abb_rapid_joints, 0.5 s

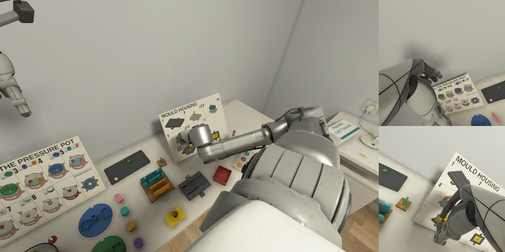R joints -8 74 -32 124 9 -61 89, 464 -483 167, 5 -2 -100, 89 -45 5, 2, tips 18 38 122, 19 64 124, 7 48 68, -11 47 60. L joints 109 33 -66 85 -105 94 -106, 595 -83 604, 0 0 -100, -100 0 0, 104, tips 9 10 133, 25 -112 135, 6 -113 135, -11 -113 131. Torso joints 897. Base. Camera 108 -69 803, 47 -59 -66, -78 -62 0
T_ROB_R: MoveAbsJ [-8.0,73.7,-31.7,123.8,8.5,-60.7,88.6], vmax, fine, tool0;
T_ROB_R: g_MoveTo 1.7;
T_ROB_R: Set_thumb [17.6,37.9,121.7];
T_ROB_R: Set_index [19.1,63.5,123.5];
T_ROB_R: Set_middle [7.2,48.1,67.6];
T_ROB_R: Set_ring [-10.7,47.0,60.2];
T_ROB_L: MoveAbsJ [108.8,32.8,-65.5,84.6,-104.9,93.9,-106.4], vmax, fine, tool0;
T_ROB_L: g_MoveTo 103.7;
T_ROB_L: Set_thumb [8.8,9.9,133.1];
T_ROB_L: Set_index [24.9,-112.4,134.9];
T_ROB_L: Set_middle [6.5,-112.6,135.3];
T_ROB_L: Set_ring [-11.4,-113.3,131.3];
Set_torso [896.7];
Set_base [0.0,0.0,0.0];

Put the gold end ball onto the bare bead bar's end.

T_ROB_R: MoveAbsJ [-38.2,87.3,-12.0,117.7,3.7,-31.2,92.3], vmax, fine, tool0;
T_ROB_R: g_MoveTo 0.0;
T_ROB_R: Set_thumb [18.1,46.7,118.8];
T_ROB_R: Set_index [20.4,55.5,119.7];
T_ROB_R: Set_middle [7.2,48.1,67.5];
T_ROB_L: MoveAbsJ [108.8,32.8,-65.6,84.5,-104.9,93.9,-106.5], vmax, fine, tool0;
Set_base [0.1,0.0,0.0];
